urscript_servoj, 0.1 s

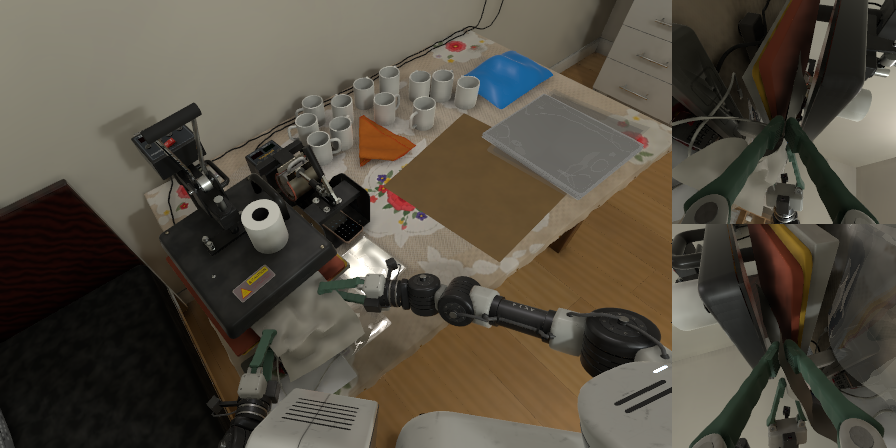R joints 89 -16 -97 53 -3 12 -27, 515 405 895, 4 97 -23, -5 -23 -97, 1. L joints -31 70 -20 130 68 -8 -47, 381 509 895, 97 12 -23, 23 6 97, 1. Torso joints 417. Camera 95 205 1779, 57 19 -80, 17 -98 -11
servoj([1.5539, -0.2777, -1.7001, 0.9295, -0.0600, 0.2143, -0.4706]) # right
rq_move(252) # right
servoj([-0.5368, 1.2277, -0.3539, 2.2770, 1.1826, -0.1433, -0.8226]) # left
rq_move(252) # left
set_torso([0.417])

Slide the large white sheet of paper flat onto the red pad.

servoj([1.5537, -0.2774, -1.7001, 0.9306, -0.0592, 0.2132, -0.4710]) # right
rq_move(255) # right
servoj([-0.5366, 1.2271, -0.3540, 2.2777, 1.1827, -0.1443, -0.8234]) # left
rq_move(255) # left
